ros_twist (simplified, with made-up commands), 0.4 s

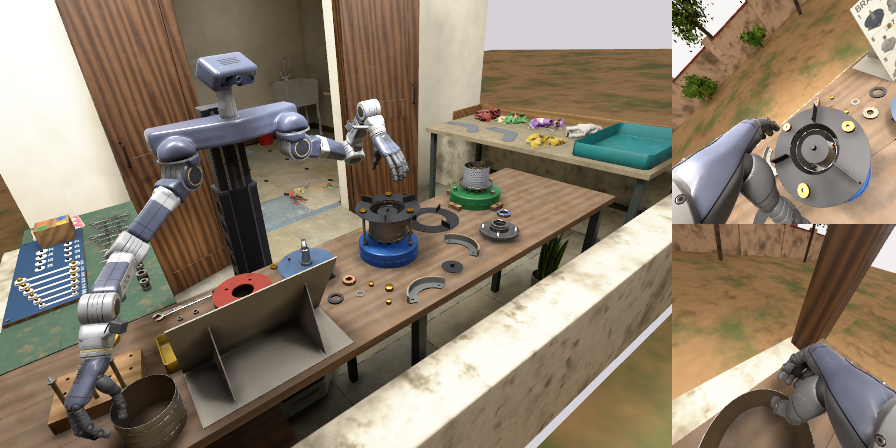R 662 -565 104, 37 21 -91, 50 -86 0, 25, tips 15 27 124, 21 67 125, 4 67 126, -12 67 122, -27 69 109. L 365 409 294, 0 -1 -100, -100 8 0, 96, tips 15 25 116, 22 -119 117, 4 -120 118, -12 -120 113, -28 -116 93. Base. Camera 1359 -395 782, -76 45 -47, 54 83 -9

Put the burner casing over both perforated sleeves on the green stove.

right_twist: {linear: {x: 0.000, y: 0.000, z: -0.031}, angular: {x: 0.00, y: 0.00, z: 0.00}}
right_gripper: {position: 0.025}
right_thumb: {thumb_x: 0.000, thumb_y: 0.000, thumb_z: 0.000}
right_index: {index_x: 0.000, index_y: 0.000, index_z: 0.000}
right_middle: {middle_x: 0.000, middle_y: 0.000, middle_z: 0.000}
right_ring: {ring_x: 0.000, ring_y: 0.000, ring_z: 0.000}
right_little: {little_x: 0.000, little_y: 0.000, little_z: 0.000}
left_twist: {linear: {x: 0.001, y: 0.000, z: -0.001}, angular: {x: 0.00, y: 0.00, z: 0.00}}
left_gripper: {position: 0.096}
left_thumb: {thumb_x: 0.000, thumb_y: 0.000, thumb_z: 0.000}
left_index: {index_x: 0.000, index_y: 0.000, index_z: 0.000}
left_middle: {middle_x: 0.000, middle_y: 0.000, middle_z: 0.000}
left_ring: {ring_x: 0.000, ring_y: 0.000, ring_z: 0.000}
left_little: {little_x: 0.000, little_y: 0.000, little_z: 0.000}
cmd_vel: {linear: {x: 0.000, y: 0.000}, angular: {z: 0.000}}
